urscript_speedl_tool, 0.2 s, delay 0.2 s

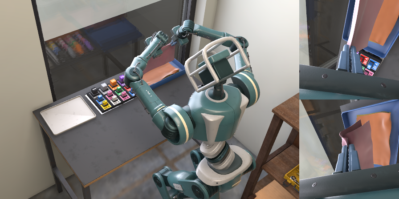R 179 1281 1785, -32 85 43, 50 53 -68, 2. L 27 1279 1669, -33 85 42, 50 53 -68, 2. Base. Camera 1493, 2 70 71, 100 -3 0

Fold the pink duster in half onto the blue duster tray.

speedl(in_tool([0.000, -0.075, 0.073, 0.23, 0.01, -0.01]), a=5) # right
rq_move(255) # right
speedl(in_tool([0.001, -0.077, 0.078, 0.22, 0.01, 0.00]), a=5) # left
rq_move(255) # left
set_base([0.000, 0.000, 0.00])
